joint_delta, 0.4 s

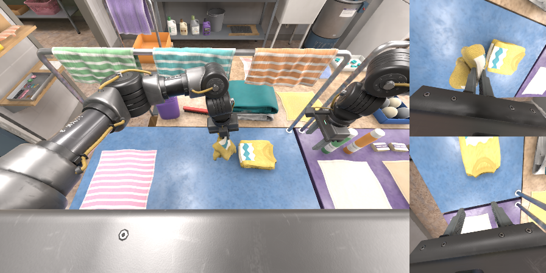R joints 107 61 -119 120 -74 0 57, 420 -413 1122, 0 0 -100, 100 -1 0, 60. L joints 75 -4 -85 83 -81 -16 172, 466 -90 1066, 2 -22 -98, -2 -98 22, 8. Torso joints 944. Base. Head 0 58. Camera 119 -1 1625, 53 0 -85, 0 -100 0

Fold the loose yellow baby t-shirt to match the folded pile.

R501501500500500500500500 L453563491562597477465499 B500500500 E500500
